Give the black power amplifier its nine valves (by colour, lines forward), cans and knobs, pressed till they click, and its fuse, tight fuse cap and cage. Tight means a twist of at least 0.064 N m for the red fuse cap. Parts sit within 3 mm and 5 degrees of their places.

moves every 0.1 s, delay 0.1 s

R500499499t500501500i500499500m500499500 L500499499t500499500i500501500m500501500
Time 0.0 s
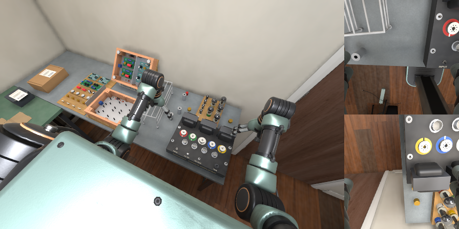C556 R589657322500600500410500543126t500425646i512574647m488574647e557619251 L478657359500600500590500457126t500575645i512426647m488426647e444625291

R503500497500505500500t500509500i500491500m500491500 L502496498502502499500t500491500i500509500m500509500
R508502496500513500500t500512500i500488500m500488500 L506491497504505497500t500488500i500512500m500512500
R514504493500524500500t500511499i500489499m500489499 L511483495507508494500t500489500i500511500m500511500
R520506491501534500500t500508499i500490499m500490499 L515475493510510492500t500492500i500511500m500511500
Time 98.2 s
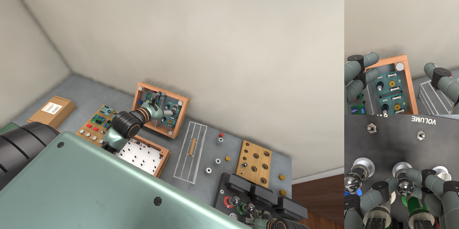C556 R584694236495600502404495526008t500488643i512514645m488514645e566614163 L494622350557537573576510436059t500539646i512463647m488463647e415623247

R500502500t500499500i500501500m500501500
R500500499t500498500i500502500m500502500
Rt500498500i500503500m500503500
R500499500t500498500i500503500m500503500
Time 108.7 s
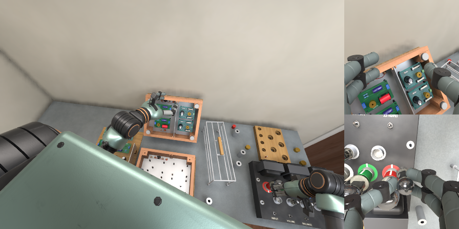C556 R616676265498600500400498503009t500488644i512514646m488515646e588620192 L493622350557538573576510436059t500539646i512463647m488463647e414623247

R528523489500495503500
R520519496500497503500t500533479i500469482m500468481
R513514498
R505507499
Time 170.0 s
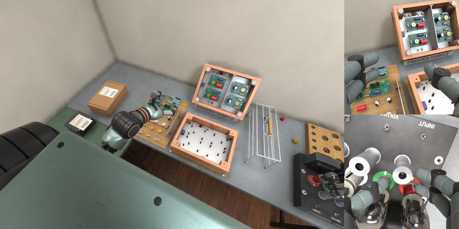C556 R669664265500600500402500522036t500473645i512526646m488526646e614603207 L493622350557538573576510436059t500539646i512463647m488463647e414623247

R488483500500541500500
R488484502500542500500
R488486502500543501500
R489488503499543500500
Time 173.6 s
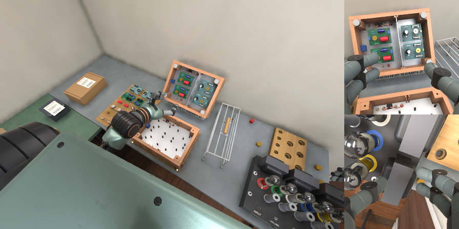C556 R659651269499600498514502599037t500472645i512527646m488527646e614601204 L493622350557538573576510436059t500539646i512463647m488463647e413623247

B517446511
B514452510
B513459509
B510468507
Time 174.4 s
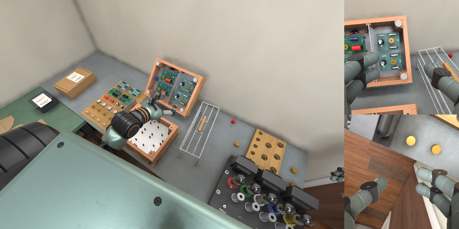C556 R658652269499600498514502599037t500472645i512527646m488527646e613601204 L493622350557538573576510436059t500539646i512463647m488463647e411622247

hold
hold
hold
hold
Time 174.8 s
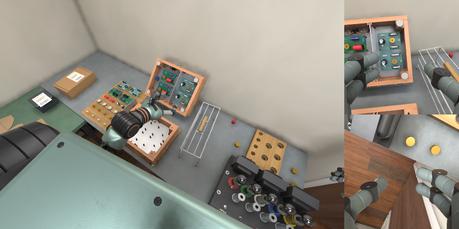C556 R659651268499600498514502599037t500472645i512527646m488527646e616601204 L493622350557538573576510436059t500539646i512463647m488463647e414623246

hold
hold
hold
R497503501500508500500
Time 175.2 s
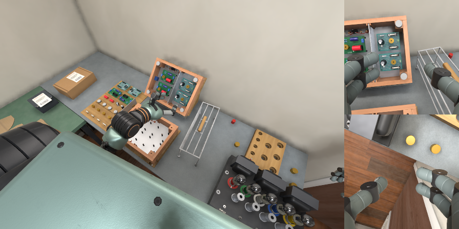C556 R659651269499600498514502599037t500472645i512527646m488527646e614601204 L493622350557538573576510436059t500539646i512463647m488463647e413623247

R496509502500518499500
R494516504501528499500
R493520505501536499500
R491523506501541499500
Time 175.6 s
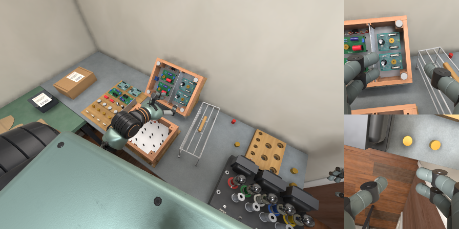C556 R658655270500600499535501593037t500472645i512527646m488527646e613603205 L493622350557538573576510436059t500539646i512463647m488463647e414623247

R491523507500543499500
R491524507500543500500
R492524508501543500500
R492524507501543499500
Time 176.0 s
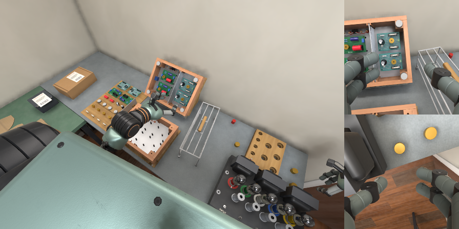C556 R655665273500600499582501557037t500472645i512527646m488527646e608609208 L493622350557538573576510436059t500539646i512463647m488463647e414623247

R492524506500543499500
R492524506500539500500
R493522505500533500500
R495518503500524499500
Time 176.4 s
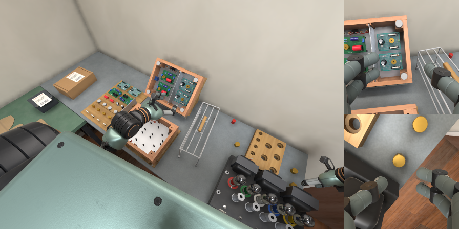C556 R652676276500600500600500501037t500472645i512527646m488527646e604613213 L493622350557538573576510436059t500539646i512463647m488463647e414623247

R497513502500514499500
R498507501500506500500
hold
hold
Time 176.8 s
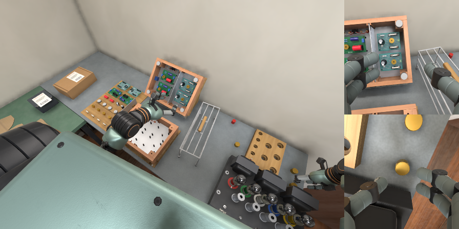C556 R650682277500600499597500476037t500472645i512527646m488527646e601614215 L493622350557538573576510436059t500539646i512463647m488463647e414623246

hold
R498505497501500499500
R497513496
R497521496
R498525499
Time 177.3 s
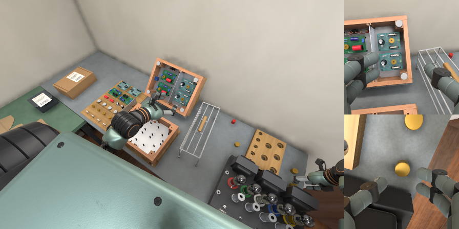C556 R650685276501600500597500476037t500472645i512527646m488527646e601615215 L493622350557538573576510436059t500539646i512463647m488463647e414623246

R499525500
R499520500t500504500i500496500m500496500
R499513500m500495500
R499508499t500504500i500496500
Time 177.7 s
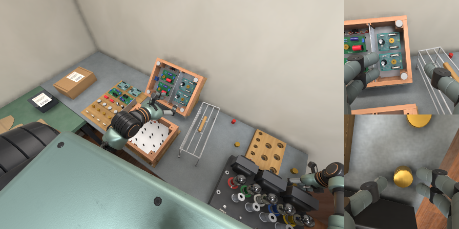C556 R650695276500600500597500476036t500473645i512527646m488526646e598616218 L493622350557538573576510436059t500539646i512463647m488463647e414623246

Rt500504500i500496500m500495500
Rt500504500i500496500m500495500
Rt500504500i500496500m500495500
Rt500504500i500496500m500495500
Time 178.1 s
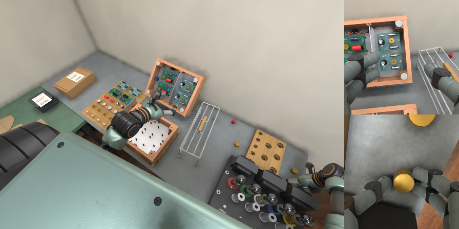C556 R650697276501600500597500476025t500479645i512521646m488520647e598616219 L493622350557538573576510436059t500539646i512463647m488463647e414623247

Rt500499500i500496500m500499500
Rt500501500i500499500m500499500
Rt500516493i500489496m500488495
Rt500531485i500479491m500477490
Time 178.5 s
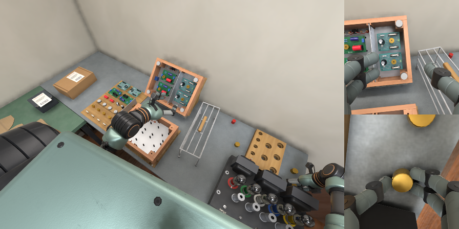C556 R650697276501600500597500476023t500479646i512519647m488518647e598616219 L493622350557538573576510436059t500539646i512463647m488463647e414623246

Rt500529485i500478491m500477490
Ri500478491m500477490
hold
Rt500526487i500477490
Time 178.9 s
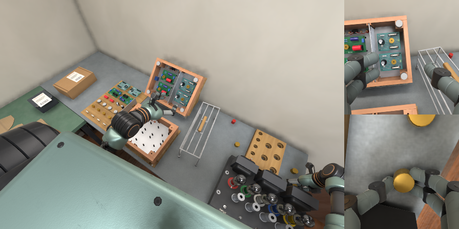C556 R650697276501600500597500476017t500483644i512518646m488517646e598616219 L493622350557538573576510436059t500539646i512463647m488463647e414623246

R499497500
R499489500
R498479499500498500500
R495466500500493500500
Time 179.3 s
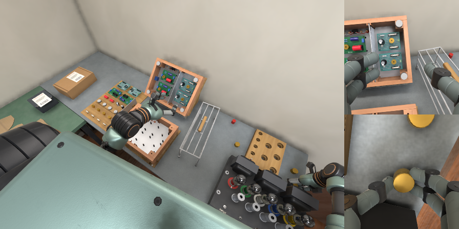C556 R650695276501600500597499476017t500483644i512518646m488517646e598616219 L493622350557538573576510436059t500539646i512463647m488463647e414623246

R491454502500487500500
R484445502500478501500t500528485i500476489m500475489
R478441501500470501500t500531482i500473487m500473487
R471446497500464501500t500534479i500470485m500470485
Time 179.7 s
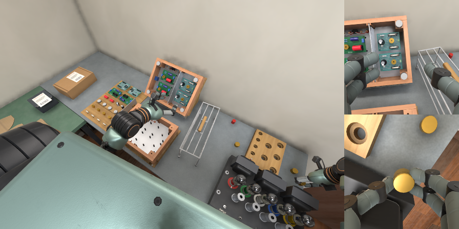C556 R645676277500600501600500500017t500483644i512518646m488517646e600615212 L493622350557538573576510436059t500539646i512463647m488463647e414623246

R466453492500461500500t500535477i500469484m500469484
R460461484500458500500t500535478
R456469478500457501500
R452475473500455501500
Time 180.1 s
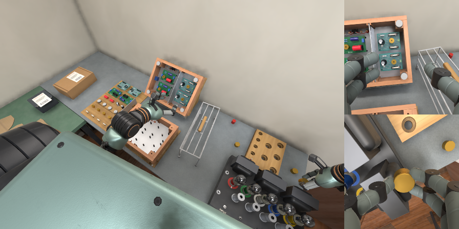C556 R631658273501600501585499553016t500484644i512518646m488516646e603613201 L493622350557538573576510436059t500539646i512463647m488463647e414623246

R452480471500456501500
R452485469500456501500
R452490467500455501500
R455499466500456501500
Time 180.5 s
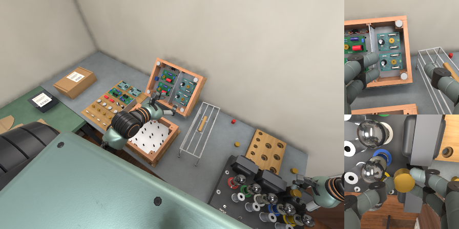C556 R612650261500600501537499593016t500484644i512518646m488516646e606605184 L493622350557538573576510436059t500539646i512463647m488463647e414623247

R457506463500456501500
R460516462501456501500
R463524463502457501500
R469532466502460501500
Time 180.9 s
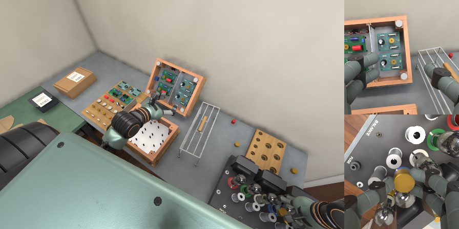C556 R595655246499600502475498597016t500484644i512518646m488516646e610589169 L493622350557538573576510436059t500539646i512463647m488463647e414623247

R475535470503465501500
R483535477502473501500
R489532484502480500500
R494526491501488500500
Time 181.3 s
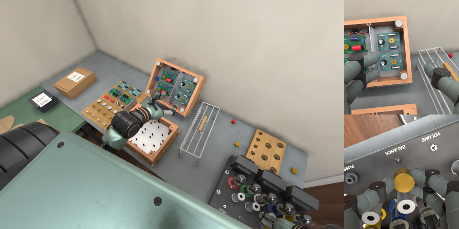C556 R586669235496600504435495576016t500484644i512518646m488516646e599590157 L493622350557538573576510436059t500539646i512463647m488463647e414623247

R497519495501493500500
R499509499
hold
hold
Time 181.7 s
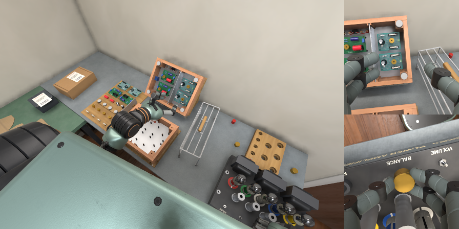C556 R585676233496600505428493569016t500484644i512518646m488516646e587596154 L493622350557538573576510436059t500539646i512463647m488463647e414623247

hold
Rt500534479i500468483
hold
R500500500
R500500501
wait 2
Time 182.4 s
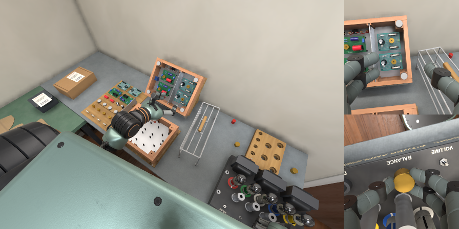C556 R585676233496600505428494569016t500484644i512518646m488516646e587597154 L493622350557538573576510436059t500539646i512463647m488463647e414623247

hold
R500500499500500499500
R500502498501500498500
R499503498
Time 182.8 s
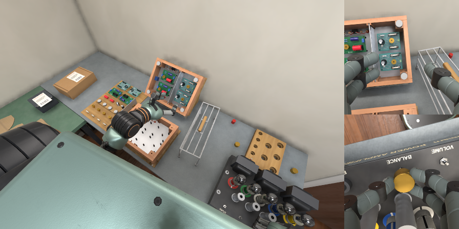C556 R585676233496600505428494569016t500484644i512518646m488516646e586597154 L493622350557538573576510436059t500539646i512463647m488463647e414623247

R499504499
R499505500
R500505500
R500505500
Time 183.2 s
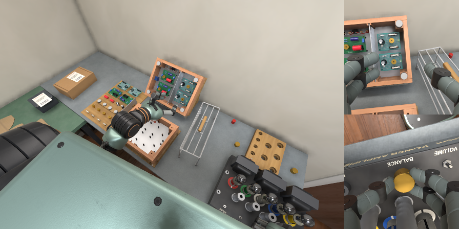C556 R585678233498600506428494569016t500484644i512518646m488516646e583598153 L493622350557538573576510436059t500539646i512463647m488463647e414623247

R500506500
R499508500
R499509499
R499511499
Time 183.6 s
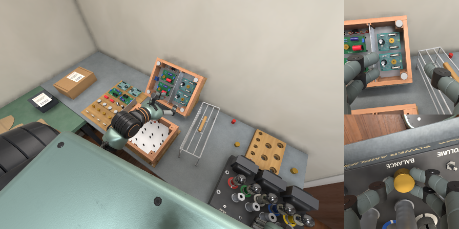C556 R585681233498600506428494569016t500484644i512518646m488516646e580601154 L493622350557538573576510436059t500539646i512463647m488463647e414623247

R499516499
R500516499t500533480
R500516498t500536478i500473488m500471486
hold
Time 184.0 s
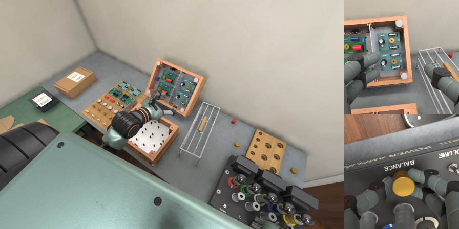C556 R586683234498600507428494569015t500483643i512515644m488515645e577603155 L494622350557537573576510436059t500539646i512463647m488463647e415623247

hold
R500510498
R500505499
R500500499
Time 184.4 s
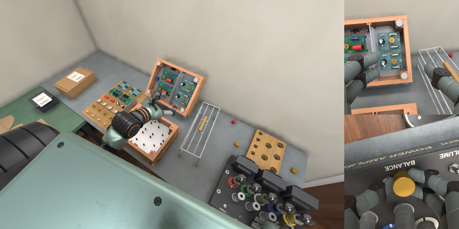C556 R585683234498600506428494569014t500484643i512516644m488515645e577603155 L494622350557537573576510436059t500539646i512463647m488463647e415623247

R499496499
R499496499
Rt500533480m500471485
hold
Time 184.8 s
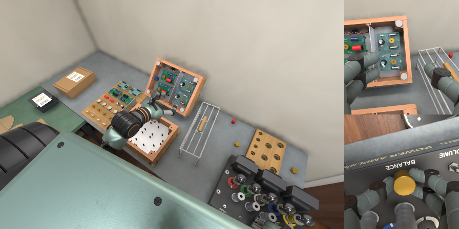C556 R585682233497600506428494570015t500485643i512517645m488516646e577602154 L493622350557538573576510436059t500539646i512463647m488463647e414623247

Rt500534478i500471485m500469484
Rt500527485i500477490m500476489
R499499499t500510496i500492497m500491497
R499500499t500499500i500501500m500501500
Rt500498500i500502500m500502500
R499500499t500498500i500503500m500503500
Rt500497500i500504500m500504500
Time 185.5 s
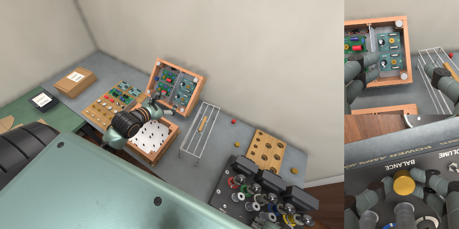C556 R585683234498600506428494569019t500482644i512519645m488518646e577602154 L493622350557538573576510436059t500539646i512463647m488463647e414623247

hold
Ri500501500m500502500
R500498500
R500491500497500499500
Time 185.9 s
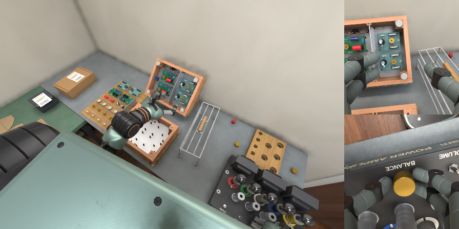C556 R585683233498600506428494569026t500479644i512522645m488522646e577603154 L493622350557538573576510436059t500539646i512463647m488463647e414623247

R500482501495500498500m500501500
R500474504496500498500i500501500m500502500
R500467509498499500500t500496501i500503501m500504500
R501461520500498501500t500495501i500504501
